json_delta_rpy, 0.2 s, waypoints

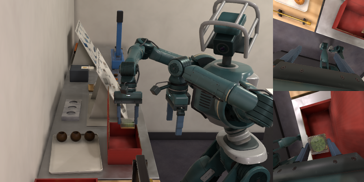R 456 78 992, 2 28 -96, 100 -9 -1, 56. L 330 299 1076, 2 0 -100, 0 -100 0, 110. Base. Camera 697 1471 1633, -18 -92 -34, -98 18 5

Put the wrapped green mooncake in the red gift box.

{"right": {"position": {"x": 12.9, "y": 59.6, "z": -10.4}, "rotation": {"roll": 0.2, "pitch": -0.3, "yaw": -0.1}, "grip": 0.42}, "left": {"position": {"x": 0.0, "y": 0.2, "z": -0.1}, "rotation": {"roll": -0.1, "pitch": 0.0, "yaw": 0.0}}, "base": {"forward": 0.0, "left": -0.2, "turn_left": 0.0}}
